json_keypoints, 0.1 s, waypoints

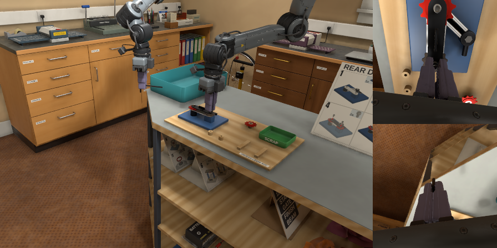R 490 -225 992, 1 0 -100, -86 -51 -1, 4. L 380 41 946, 0 0 -100, -99 15 0, 9. Base. Camera 1254 641 1409, -69 -56 -46, -65 76 4
{"right": {"points": [489.1, -224.6, 1111.9, 500.4, -218.5, 992.0, 479.5, -231.0, 991.8]}, "left": {"points": [380.1, 40.5, 1066.0, 366.2, 42.8, 946.0, 394.6, 38.5, 946.0]}, "base": [0.0, 0.0, 0.000]}

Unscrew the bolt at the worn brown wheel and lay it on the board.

{"right": {"points": [489.1, -224.7, 1111.9, 498.5, -219.7, 992.0, 481.4, -229.9, 991.9]}, "left": {"points": [383.7, 45.8, 1081.0, 372.3, 49.3, 960.9, 395.6, 42.5, 961.0]}, "base": [0.0, -0.4, -0.001]}
